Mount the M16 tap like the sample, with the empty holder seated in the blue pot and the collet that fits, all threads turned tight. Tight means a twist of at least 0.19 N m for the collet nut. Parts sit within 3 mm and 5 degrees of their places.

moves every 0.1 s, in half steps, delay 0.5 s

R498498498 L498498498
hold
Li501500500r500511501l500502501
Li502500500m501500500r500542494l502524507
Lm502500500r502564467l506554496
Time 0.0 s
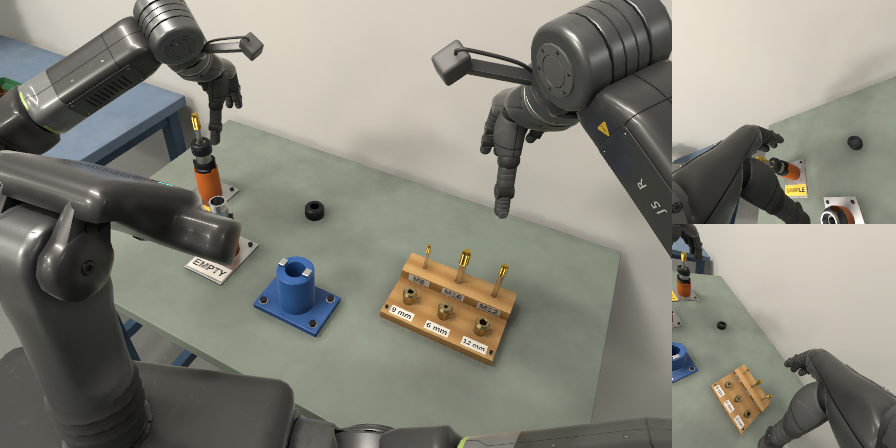C544 R543590358500600500512500599096t515488623i521606624m504606625r487607622l472604602e574579273 L448615425500600500489500401096t515512623i521394624m504394625r487393622l472396602e380601372

Li502500500r503553448l507562468
Lr502525453l504540454
Lr501504475l502513464
hold
Li500502501r500500497l501499494
L495506488t500494501i500509501m500506500
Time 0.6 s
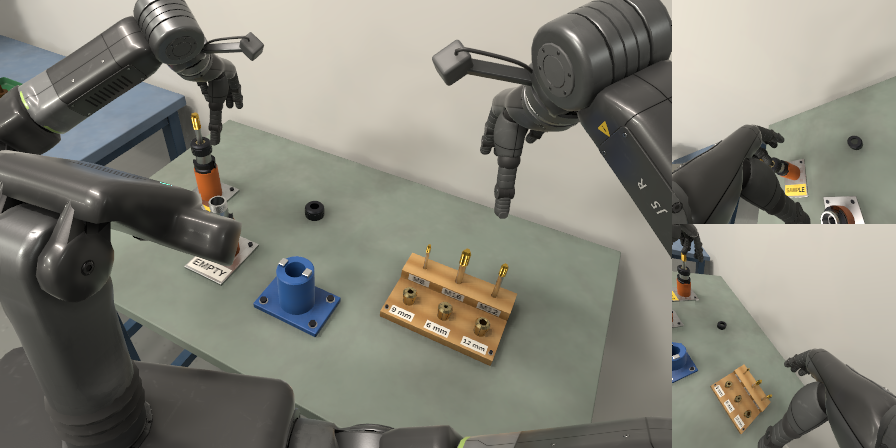C544 R543590358500600500512500599096t515488623i521606624m504606625r487607622l472604602e574579273 L449615425500600500489500401096t515512623i523395624m505394625r488435615l474421609e380600372

L490518475t500489501i500514501m500512500l500500497
L482536459t500489501i500512500m500512500
L477550446t500488500i500510499m500512500
L476558442t500487500i500511500m500512500
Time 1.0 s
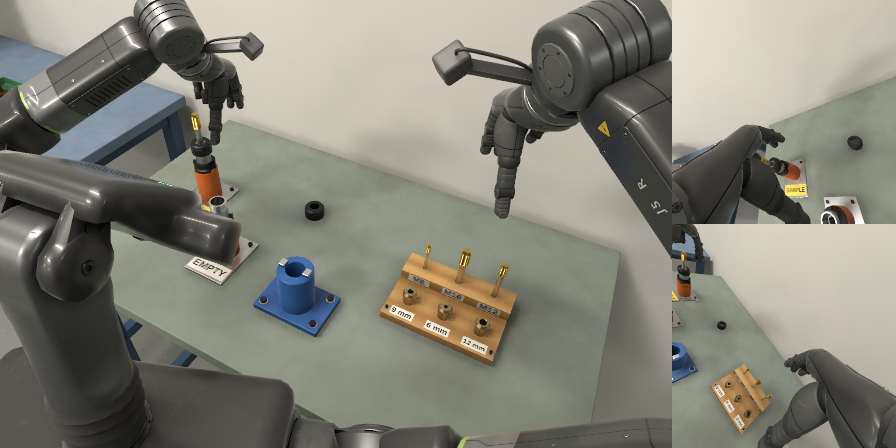C544 R543590358500600500512500599096t515488623i521606624m504606625r487607622l472604602e574579273 L449615425500600500489500401096t515512623i524395624m506394625r490460568l478461564e380600372

L479562446t500487500i500512500m500512500
L484556461t500487500i500513500m500512500
L490546479t500489500i500505500m500511500
L495530490t500497500i500505500m500505500
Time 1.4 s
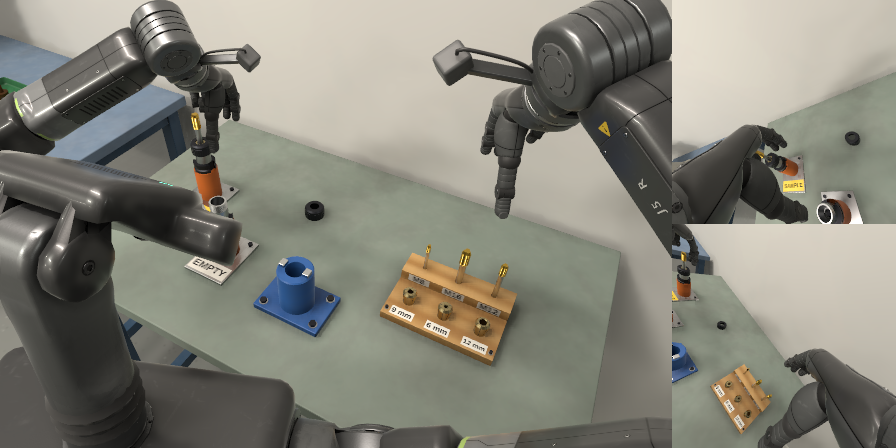C544 R543590358500600500512500599096t515488623i521606624m504606625r487607622l472604602e574579273 L447619421500600500489500401082t515503624i524408626m506404625r490460566l478461560e376603372

L497518494t500498500m500504500
L498510496t500502500i500501500m501500500
Lt500491499i500504499m500505499r500500498l501500499e496498498
Lt500498500i500501500m500501500r500500499l501500500
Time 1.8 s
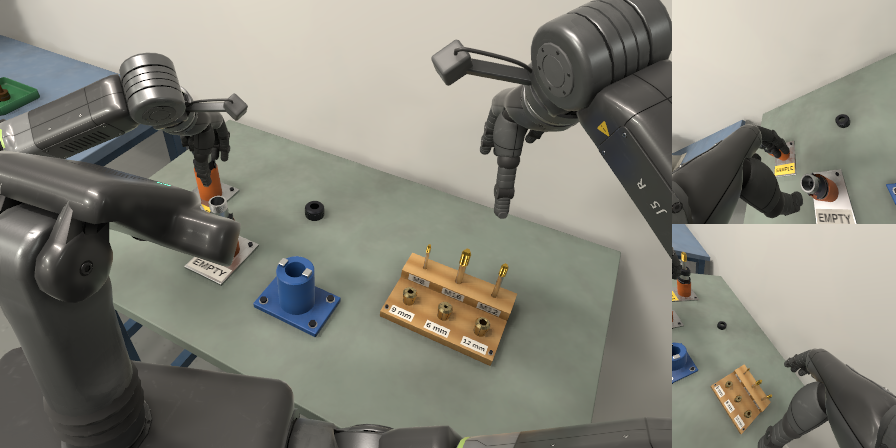C544 R543590358500600500512500599096t515488623i521606624m504606625r487607622l472604602e574579273 L443631411500600500489500401053t515488624i524421625m506418625r490460566l478461560e368610371

Lt500493499i500503499m500503499l500500499
Lt500501500i500498500m500499500r500500501l500500501
hold
Li500498501
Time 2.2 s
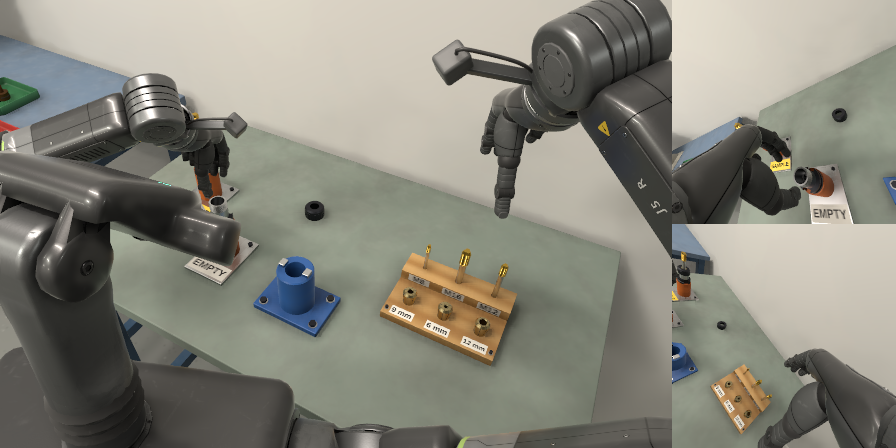C544 R543590358500600500512500599096t515488623i521606624m504606625r487607622l472604602e574579273 L443636410500600500489500401043t515483624i524426625m506425625r490460566l478461560e366613371

hold
Ll500500499
hold
hold
hold
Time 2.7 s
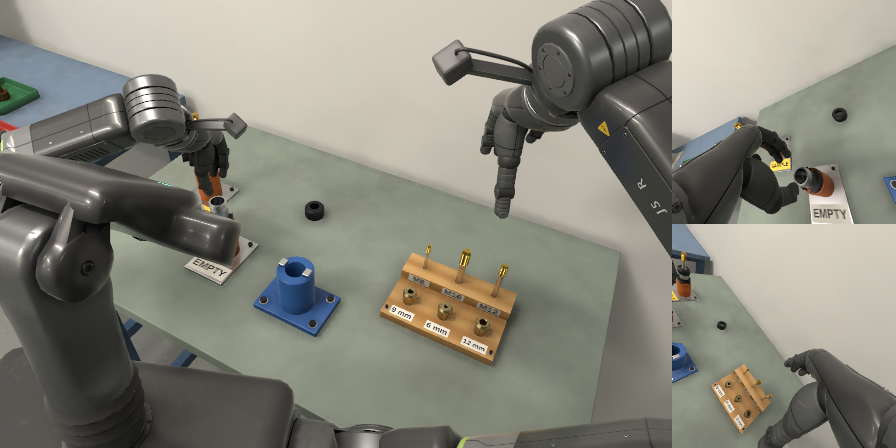C544 R543590358500600500512500599096t515488623i521606624m504606625r487607622l472604602e574579273 L443636410500600500489500401038t515479624i524426625m506427625r490460566l479461560e366613371

hold
L498496496
L496494496
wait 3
L498518498
L496536498
L496546498
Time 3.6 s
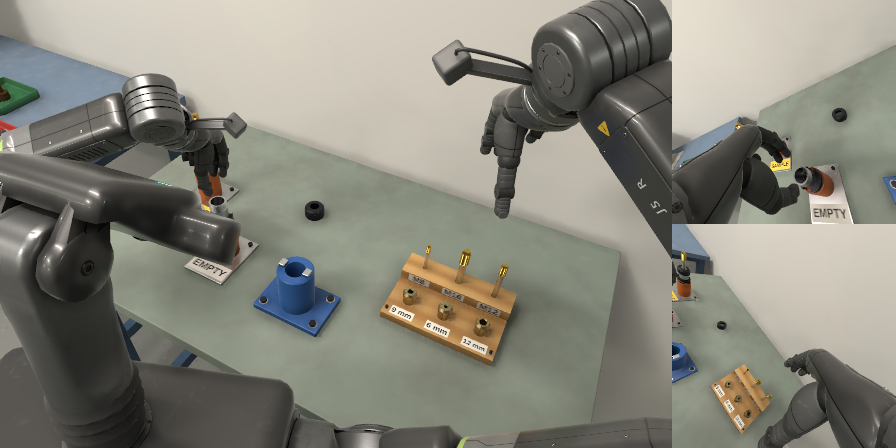C544 R543590358500600500512500599096t515488623i521606624m504606625r487607622l472604602e574579273 L443636410500600500489500401038t515480624i524426626m506426625r490460566l478461559e366612371

L496544498
L498542498
L498536498t500498501i500503500m500502501
L498526498t500496501i500506500m500504501
L498516498t500496500
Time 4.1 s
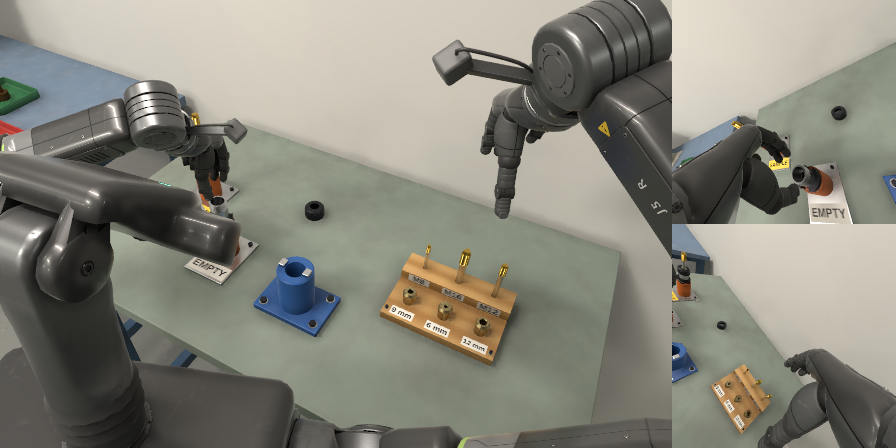C544 R543590358500600500512500599096t515488623i521606624m504606625r487607622l472604602e574579273 L443639410500600500489500401038t515480624i524426626m506426625r490460566l478461559e365614371

Lt500494500i500506500m500506500
L498500498t500494500i500506500m500506500
Li500501500m500506500
Lt500500499m500506500
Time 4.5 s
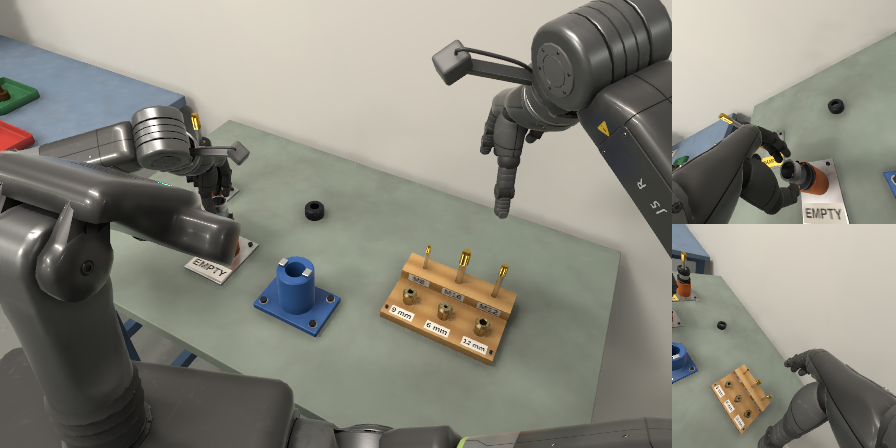C544 R543590358500600500512500599096t515488623i521606624m504606625r487607622l472604602e574579273 L443648410500600500489500401038t515480624i524427626m506426625r490460566l478461559e364619371

Lt500491497i499506498m500504498r500500499
Lt501483495i499511497m500507496r500500497l501499498
Lt501482495m500507496
L498484498500504500500r500500497l501499497
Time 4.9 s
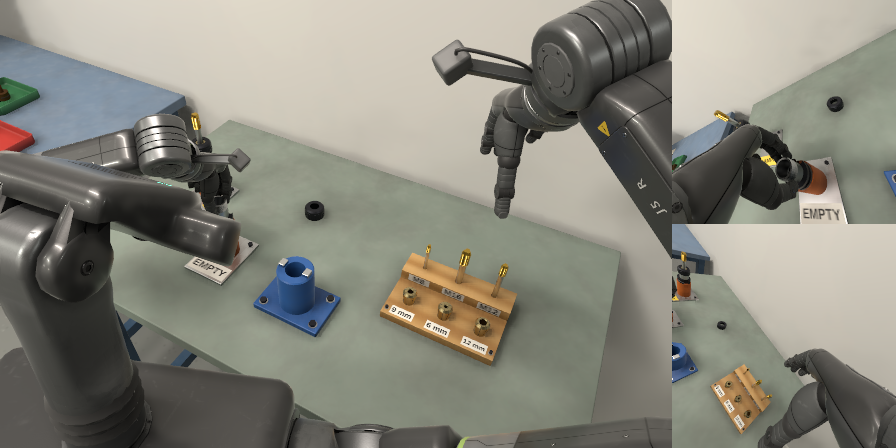C544 R543590358500600500512500599096t515488623i521606624m504606625r487607622l472604602e574579273 L443650410500600500489500401026t515474625i524433626m506433626r490460566l478461559e364621371

L498462498500514500500t501484496r500500497e491476495
L498432498502524498500t501483495i498510497m500508497r500500497l500500498
L498406498502530498500t502480494i498511497m500509497r500500497l500500498
L502392496500536498500t502478493i497512496m500510496r500500497l500500498
L507386491500538500500t503477493l500499498
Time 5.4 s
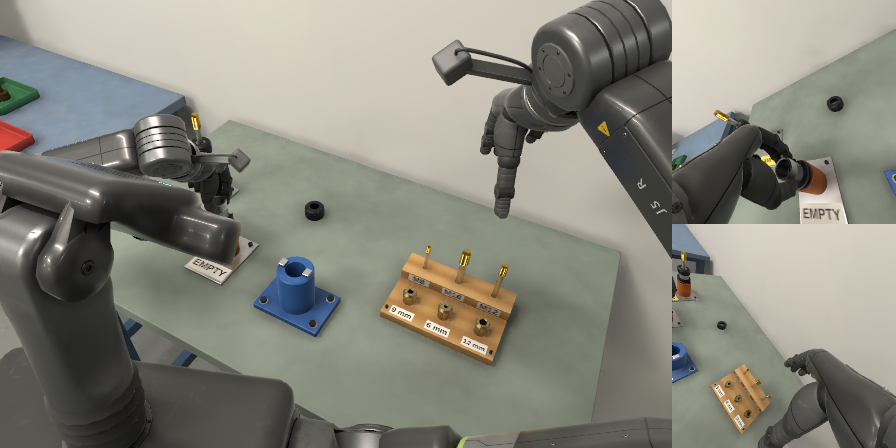C544 R543590358500600500512500599096t515488623i521606624m504606625r487607622l472604602e574579273 L443650410500600500488500401023t515472624i525434625m506435625r490460564l479460557e364621371

L520392480500540500500i498513497r500499497l500499498
L535404467500540500500m499510496l500499498
L552422453500540498500
L565442442502540498500e541468506
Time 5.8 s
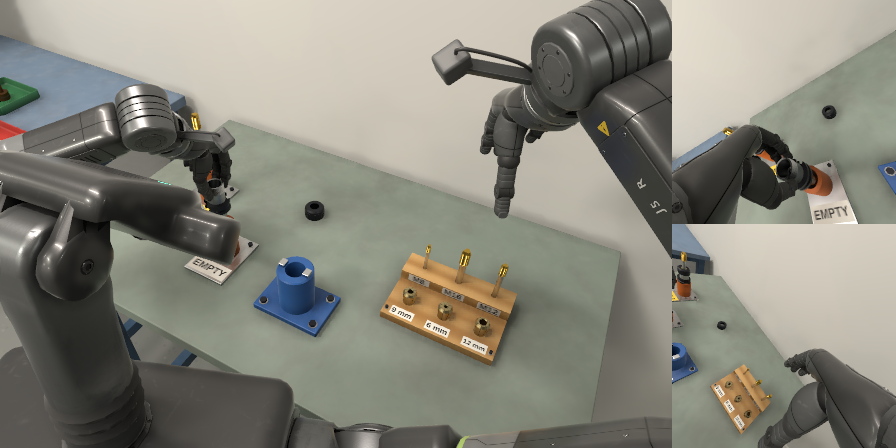C544 R543590358500600500512500599096t515488623i521606624m504606625r487607622l472604602e574579273 L443637410500600500472500404023t515472624i525434625m506435625r490460560l479460555e362616370

L572464433500540500500i497513496r500499499l500499499
L576480431500538500500
L578498430500538500500
L576512431500540498500r499498499
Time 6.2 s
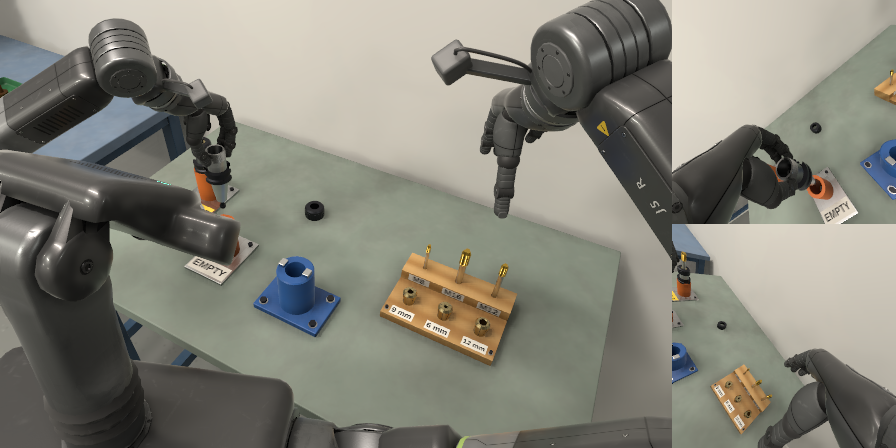C544 R543590358500600500512500599096t515488623i521606624m504606625r487607622l472604602e574579273 L448618406500600500447500415022t515472624i525434626m506435625r490459557l478459552e366607370

L566526438500538498500
L553538449500534498500
L539548462500530500500
L526556475500526500500
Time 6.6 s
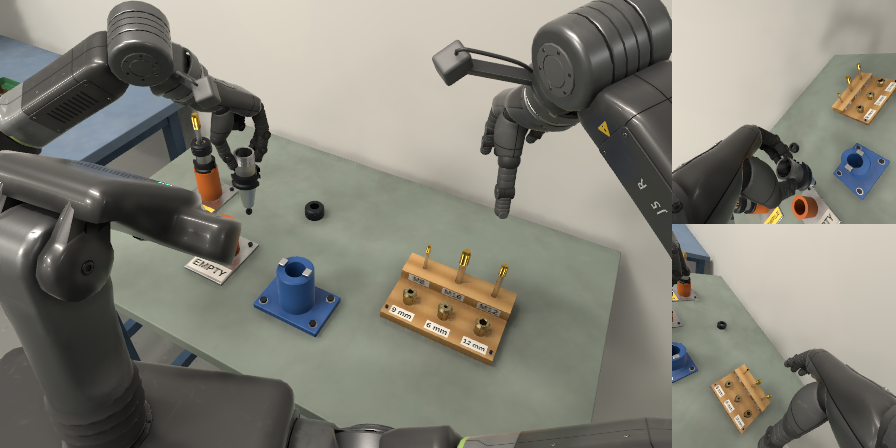C544 R543590358500600500512500599096t515488623i521606624m504606625r487607622l472604602e574579273 L463612393500600500426500433022t515472624i524434626m506435625r490459556l478458551e375603372

L515562485500526498500e501544508
L507566489500526498500
L501562494500522500500
L500554496500516500500
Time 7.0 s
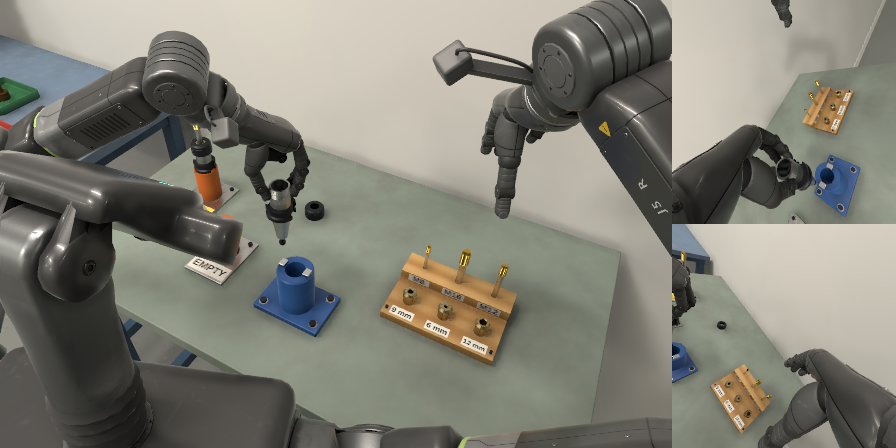C544 R543590358500600500512500599096t515488623i521606624m504606625r487607622l472604602e573579273 L476619381500600500411500454022t515472624i524434626m506435625r490457556l478458551e384606374

L498542498
L496528498500504498500
L496512498
L498500498500500500500
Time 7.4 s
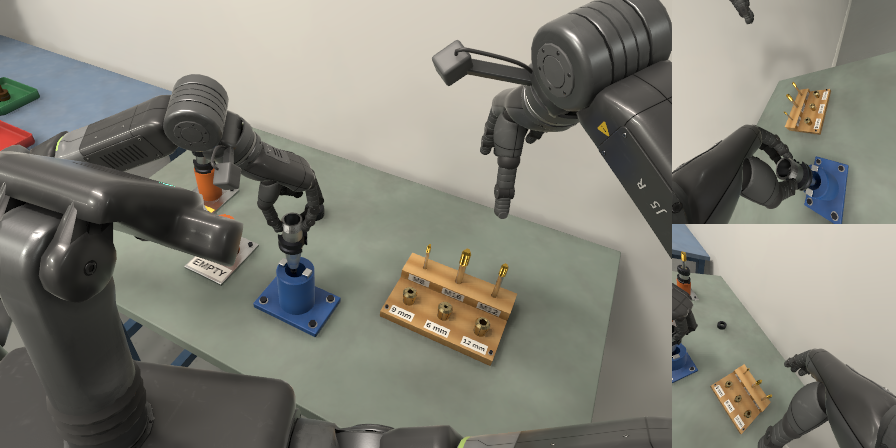C544 R543590358500600500512500599096t515488623i521606624m504606625r487607622l472604602e573579273 L480633379500600500404500471022t515472624i524434626m506435625r490457556l478458551e385615376

hold
hold
hold
hold
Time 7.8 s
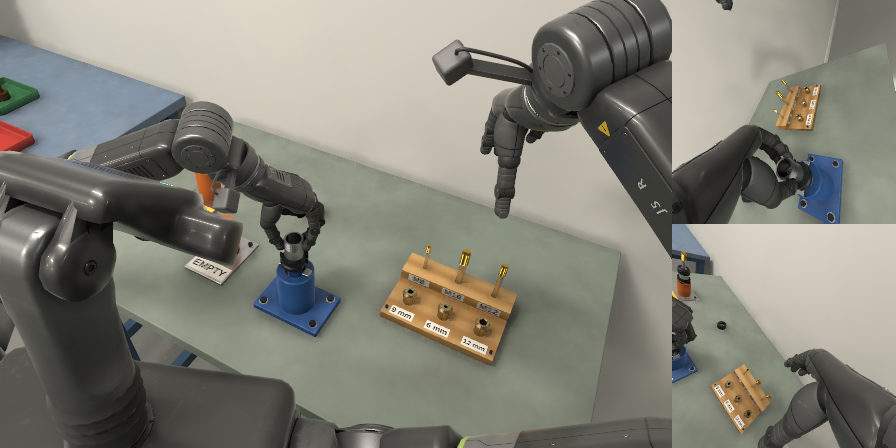C544 R543590358500600500512500599096t515488623i521606624m504606625r487607622l472604602e573579273 L480641379500600500403500477022t515472624i524434626m506435625r490457556l478458551e384623376

L496498498
L496504498
L498506498500498500500t502478493i498514495
L498506496
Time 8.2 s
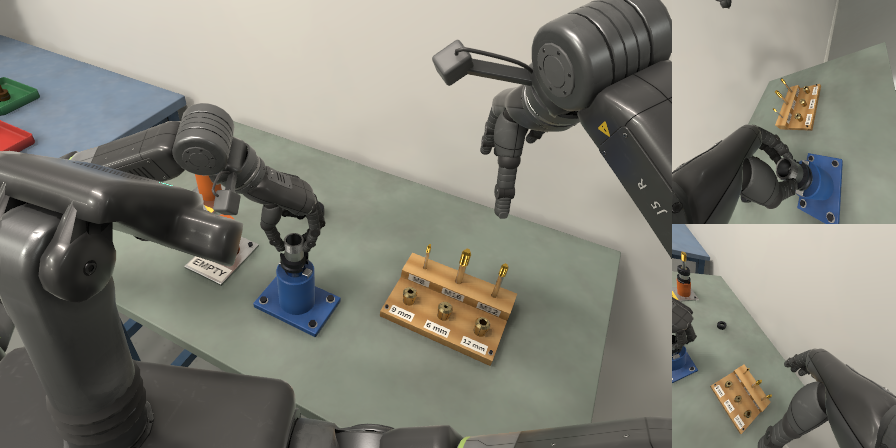C544 R543590358500600500512500599096t515488623i521606624m504606625r487607622l472604602e573579273 L480642379500600500403500477022t515472624i524434626m506435625r490457556l478458551e384623376

L498506496
L498506498
L498506498
L498508498
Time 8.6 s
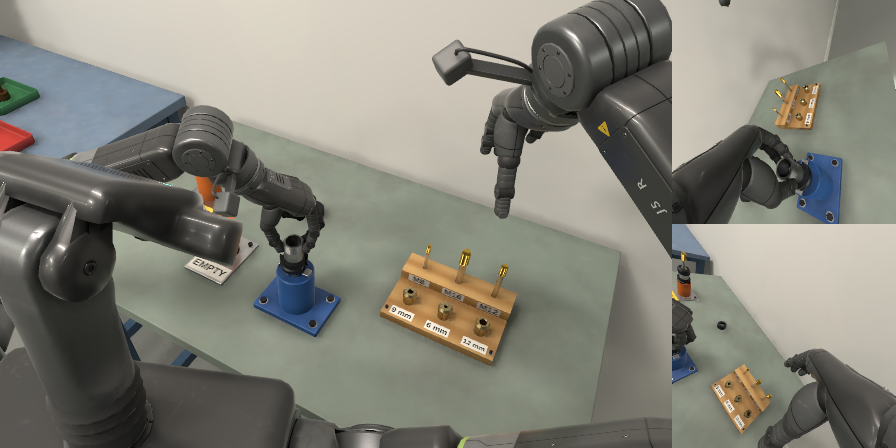C544 R543590358500600500512500599096t515488623i521606624m504606625r487607622l472604602e573579273 L480643379500600500403500476022t515472624i524434626m506435625r490457556l478458551e383623376

L498494498
hold
hold
hold
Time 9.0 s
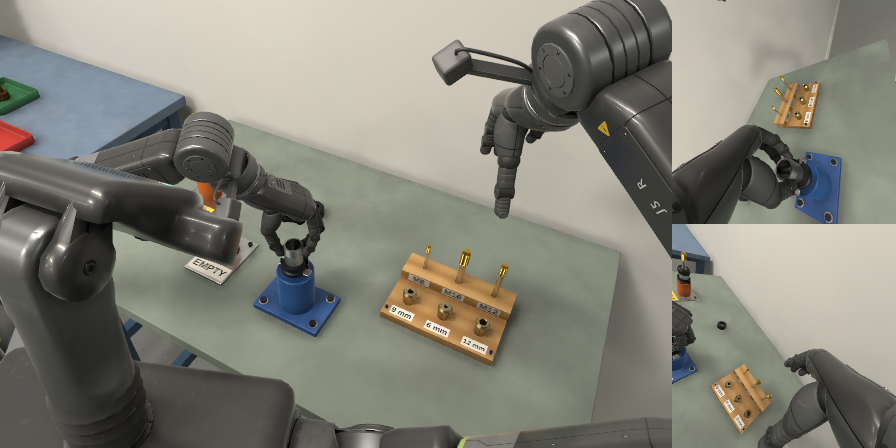C544 R543590358500600500512500599096t515488623i521606624m504606625r487607622l472604602e573579273 L480645379500600500403500476022t515472624i525435625m506435625r490457556l478458551e383625376

hold
Lt504477492m500508497
L498494498500498500500
L498496498500496500500
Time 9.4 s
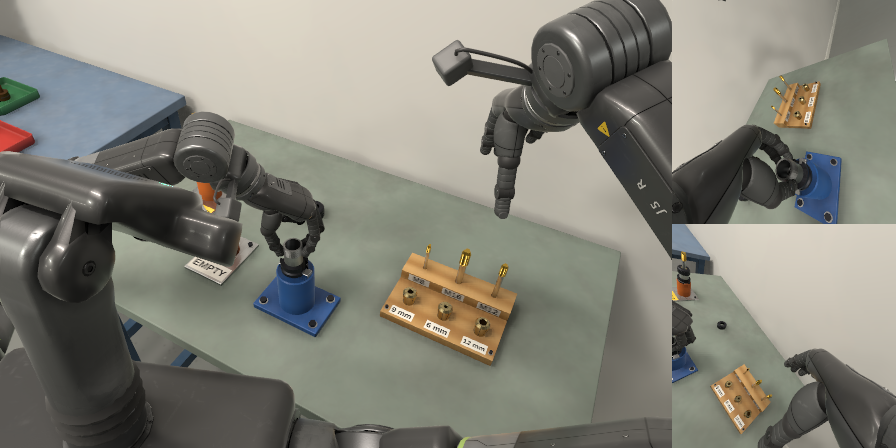C544 R543591358500600500512500599096t515488623i521606624m504606625r487607622l472604602e573579273 L480645379500600500403500476022t515473625i525435625m506436625r490457556l478458551e383625376

L498498498500492500500
L498498498500492500500
L498498498500492500500
L498496498502492500500
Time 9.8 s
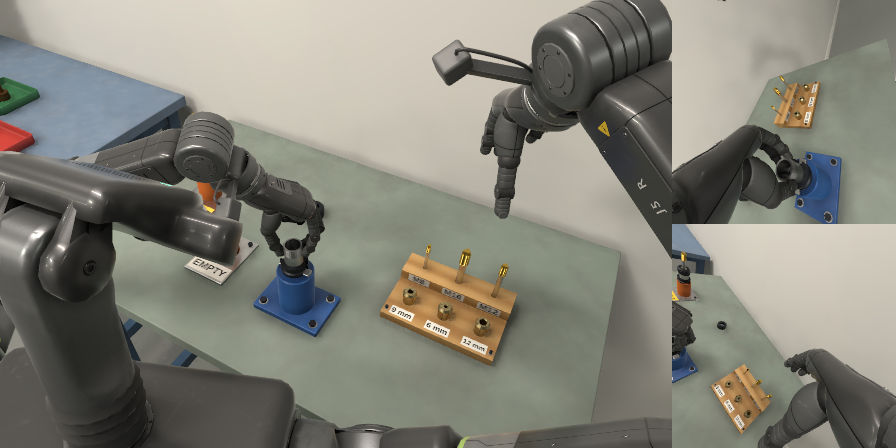C544 R543590358500600500512500599096t515488623i521606624m504606625r487607622l472604602e573579273 L480645379500600500403500476022t515472624i525435625m506436625r490457556l478458551e383625376

L498496496502490500500
L498496496500490500500
L498496498500492500500
hold
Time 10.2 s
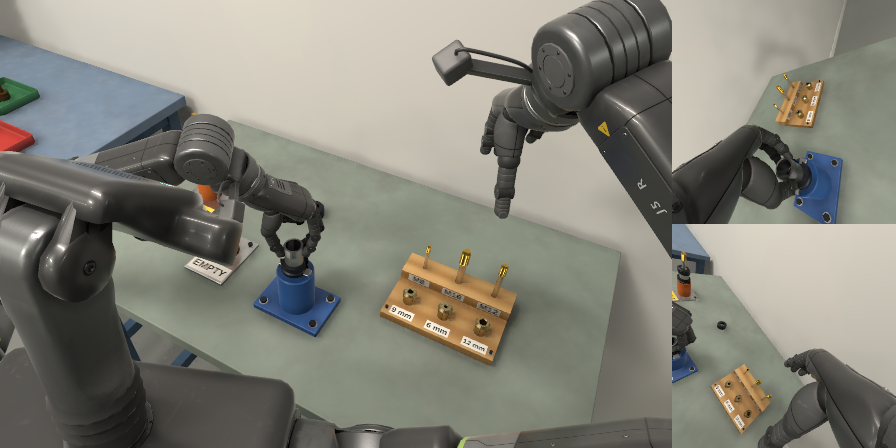C544 R543590358500600500512500599096t515488623i521606624m504606625r487607622l472604602e573579273 L480645379500600500404500471022t515472624i525435625m506435625r490457556l478458551e383625376

hold
hold
L498498498
L498500498
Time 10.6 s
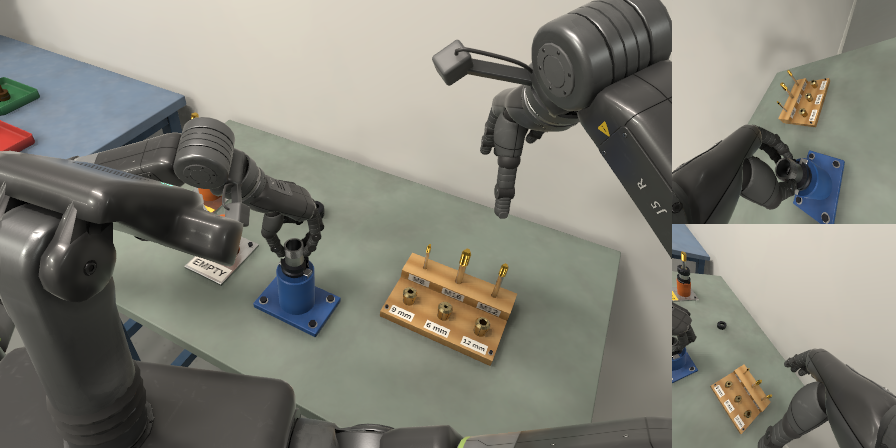C544 R543590358500600500512500599096t515488623i521606624m504606625r487607622l472604602e573579273 L480645379500600500406500465022t514472624i525435625m506435625r490457556l478458551e383624376

L496504498
L496506498
L498494498t506478493i497514496
hold
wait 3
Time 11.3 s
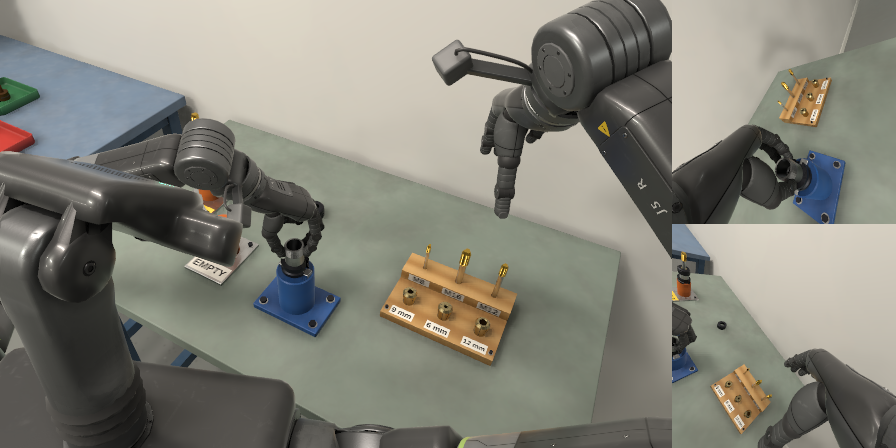C544 R543590358500600500512500599096t515488623i521606624m504606625r487607622l472604602e573579273 L480645379500600500407500464022t514472624i525435625m506435625r490457556l478458551e383624376

hold
L496494496500502498500
L496496496500506498500
L498496498500508500500t507478493i497515495m500510496
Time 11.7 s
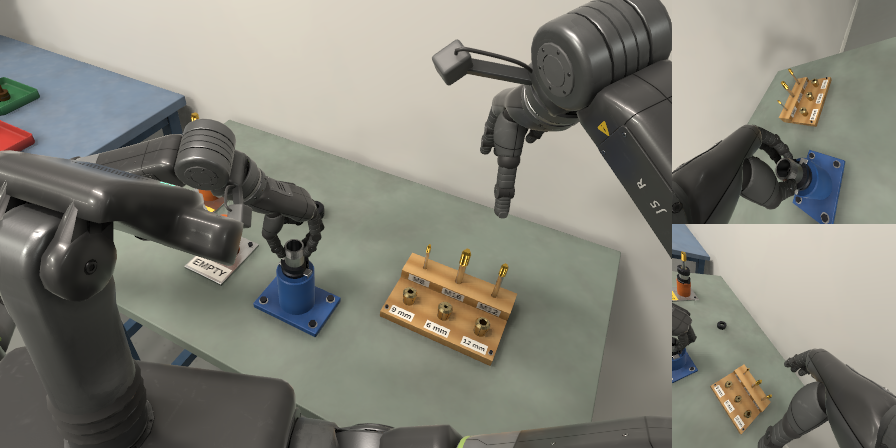C544 R543590358500600500512500599096t515488623i521606624m504606625r487607622l472604602e573579273 L480645379500600500407500464022t514472624i525434626m506434625r490457556l478458551e383624376

L498496498500508500500
L498496498500508500500
L498496496500508500500
L498496496500508500500
L498496496500508500500
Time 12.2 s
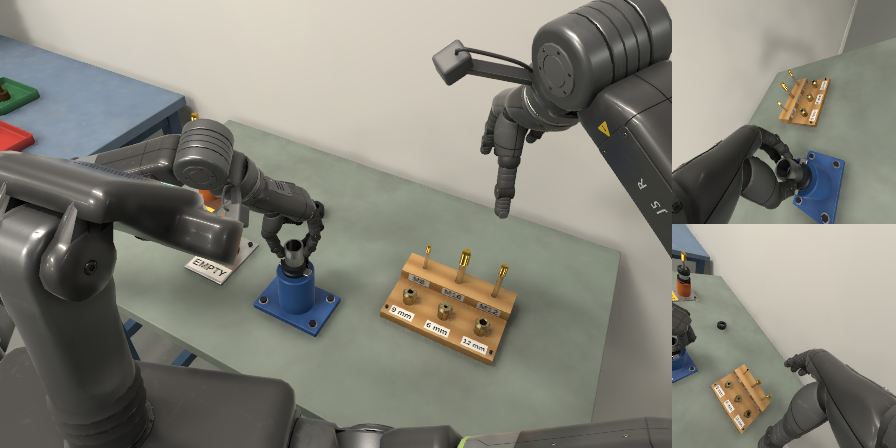C544 R543590358500600500512500599096t515488623i521606624m504606625r487607622l472604602e573579273 L480645379501600500406501466022t514472624i525434626m506434625r490457556l478458551e383624376

L498494498500510500500
L498494498500510500500
L498494496500508500500
L498494496500508500500
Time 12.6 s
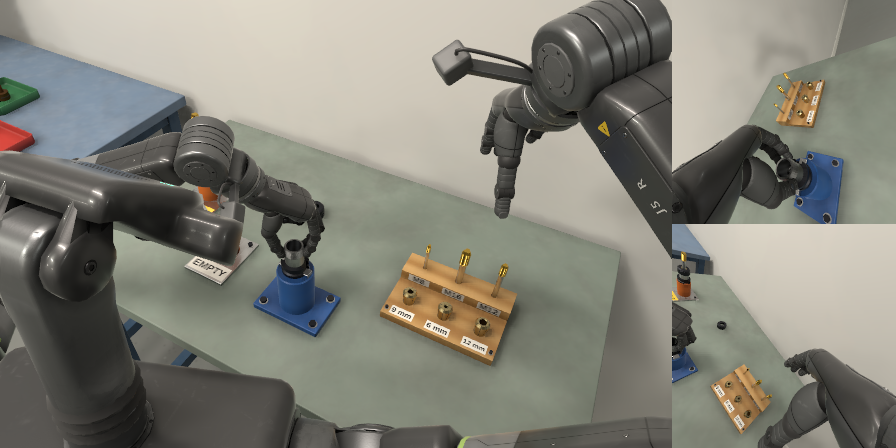C544 R543590358500600500512500599096t515488623i521606624m504606625r487607622l472604602e573579273 L480645379500600500404500472022t516472624i524434626m506435625r490457556l478458551e383625376

L498494496500508500500
L498494496500508500500t502477492m500508497
L496494496500508500500
L496494496500508500500
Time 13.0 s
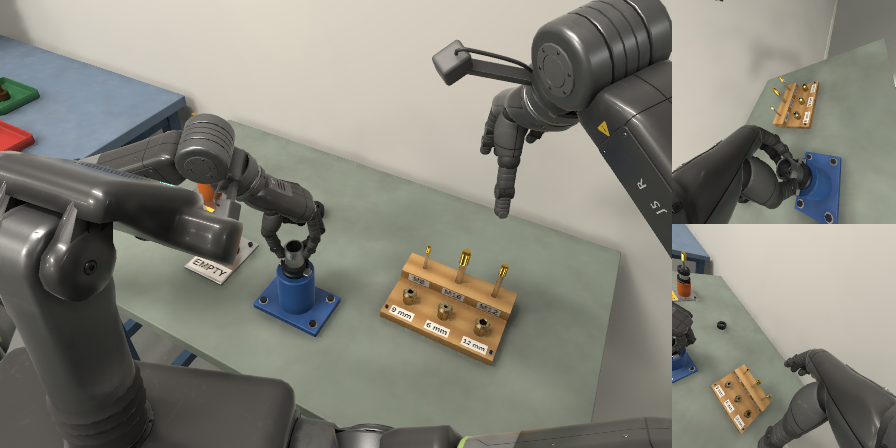C544 R543590358500600500512500599096t515488623i521606624m504606625r487607622l472604602e573579273 L480645379500600500402500478022t517472624i524434626m506436625r490457556l478458551e383626376

L498494496500506500500
Lt500478493m501508497
hold
hold
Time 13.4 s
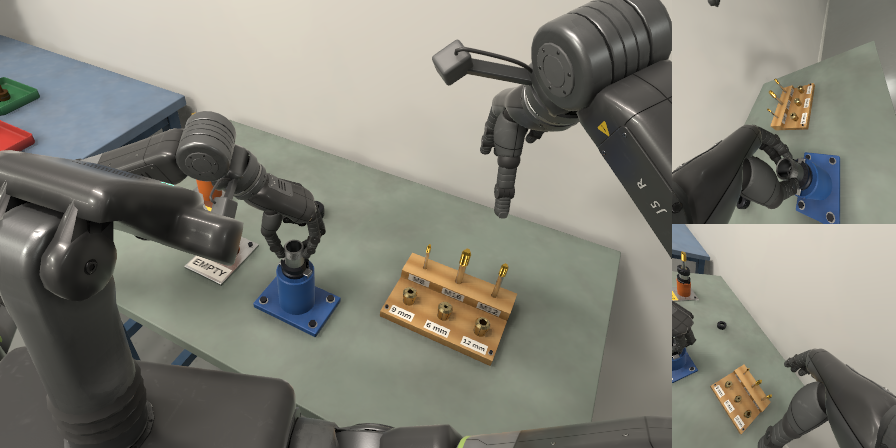C544 R543590358500600500512500599096t515488623i521606624m504606625r487607622l472604602e573579273 L480645379500600500401500483022t518472624i524434626m506436625r490457556l478458551e383626376

L496496496
L495500494t499477492
L495504494
L498506496
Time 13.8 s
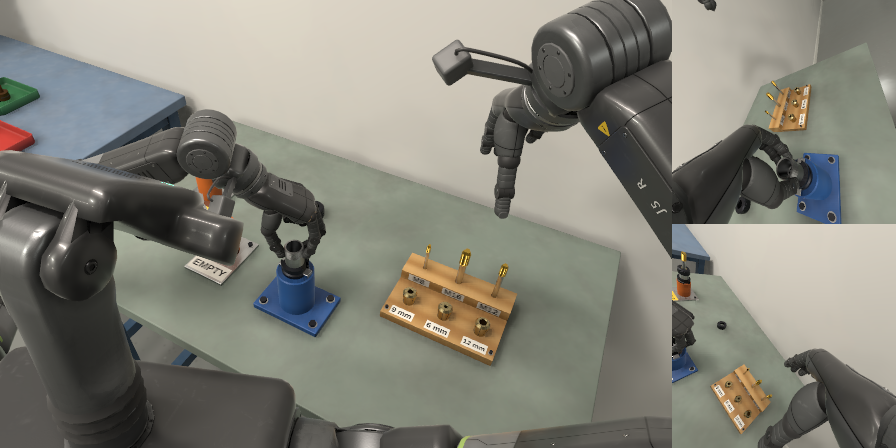C544 R543590358500600500512500599096t515488623i521606624m504606625r487607622l472604602e573579273 L480645379500600500401500487022t518472624i524434626m506436625r490457556l478458551e384627376

L498494496t498478493
hold
hold
hold
hold
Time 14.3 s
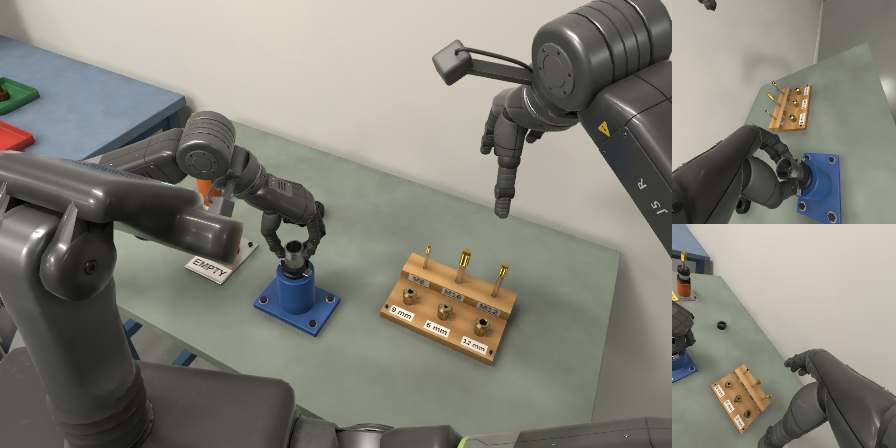C544 R543590358500600500512500599096t515488623i521606624m504606625r487607622l472604602e573579273 L480646379500600500401501487022t518472624i524434626m506436625r490457556l478458551e383627376

hold
hold
Ri501500500r500495501 Lt498478493m500508497
Rm501500500r500472499l501485506
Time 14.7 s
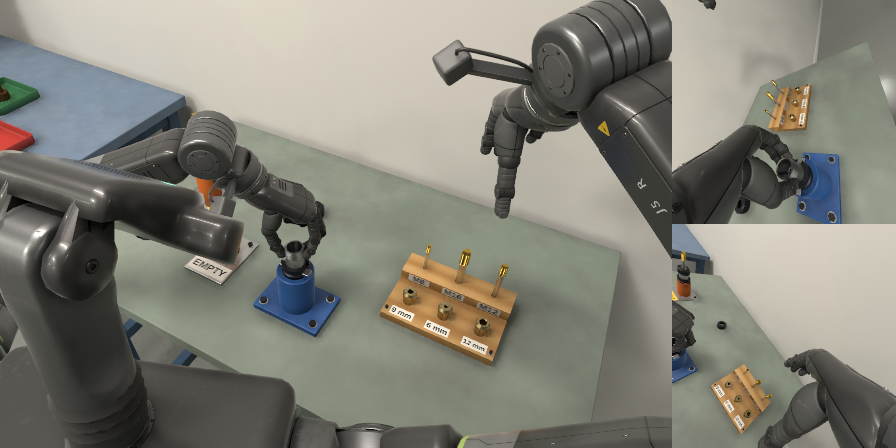C544 R543591358500600500512500599096t515488623i521606624m504606625r487607622l472604602e573579273 L480646379500600500401500487023t517472624i524434626m506435625r490457556l478458551e384627376

Ri502500500m502500500r501440477l505454502
Rr502440452l507436478
Rr504464447l506451454
Rr502491466l504479458
Rl501499476 Lt497478493i498515495
Rr500501497
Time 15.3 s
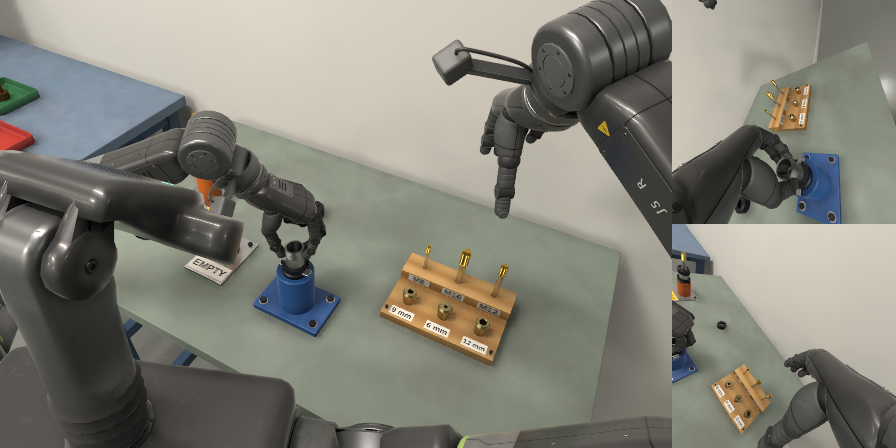C544 R543590358500600500512500599096t515488623i522605624m504606625r487599623l472602604e573579273 L480646379500600500401500487022t517472624i524434626m506435625r490457556l478458551e384627376

Rr500500498 L498494498500500500500
Rr500500499l501500498
hold
hold
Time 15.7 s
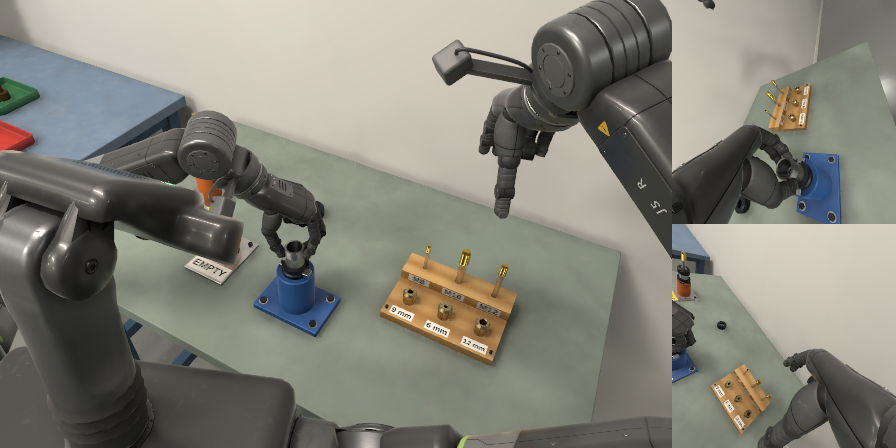C544 R543590358500600500512500599096t515488623i523606624m506606625r490540570l478537568e573579273 L480646379500600500401500487022t517472624i524434626m506435625r490457556l478458551e384627376

R504522502500504500500t500503501i501494501m500497500 L496496496500496500500t498484495i498510497m500506498
R512550503500510500500t500509501i501488501m500491500 L495496494500492500500t499495499i499503499m500502499
R523580506500516500500t500512501i500486501m500488500 L497496494500490500500t500501500i500499500m500499500
R527598508500520500500t500511500i500488500m500488500 L498496496500490500500t500502500i500499500m500499500
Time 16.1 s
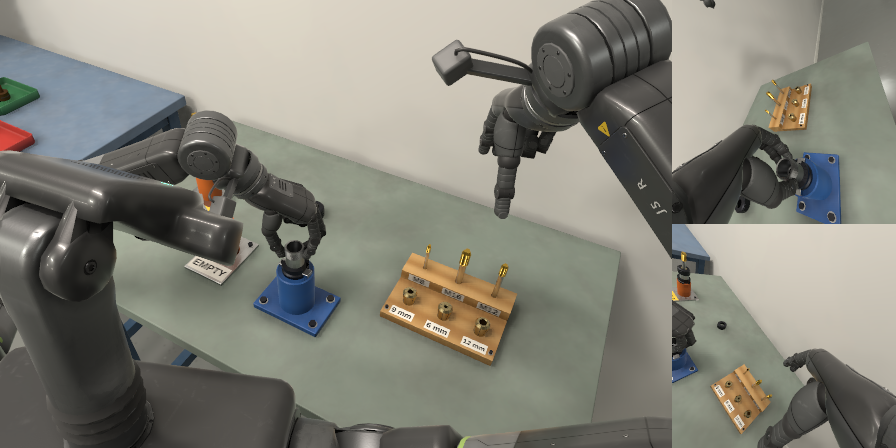C544 R543590358500600500512500599096t515488623i523606624m506606625r490540566l479539560e573579273 L480646379500600500401500486022t516472624i524434626m506435625r490457556l478458551e384627376

R529608509500522498500t500511500i500489500m500488500 L498494496500492500500t500502500i500498500m500498500
R529610509500522498500t500513500i500489500m500488500 L496492496500494500500t501502500i500498500m500498500
R529610509502522500500t500514500i500488500m500488500 L496472498500494500500t500504500i500496500m500497499
R529610509502520500500t500512500i500488500m501488500 L494448499500492500500i500497500m500497499
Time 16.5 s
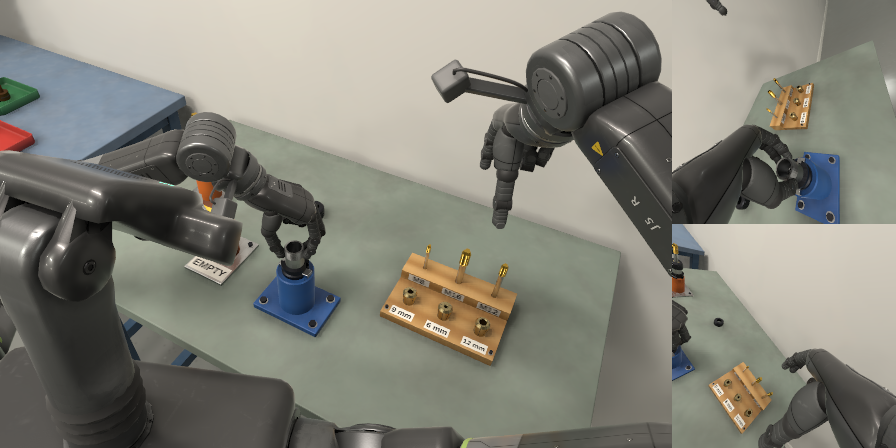C544 R545597359500600500516500599090t515493624i524596626m506601625r490540566l479539559e575582273 L480646379500600500402500482024t516473625i524433626m506434626r490457556l478458551e383627376

R527608508500520498500t500511500i500490500m501488500 L486422501500490500500t500502500
R521606506500520498500t500509500m500493500 L468410503500488500500i500500499m500499500r500501502l500501501
R514594505500514498500t500502500m500495500 L434424508500488500500t500499500i500501500m500501500r500502506l501502504
R506580503t500503500m500497500e511630527 L405446513500486500500t499499500i500501500r500501504l501503505
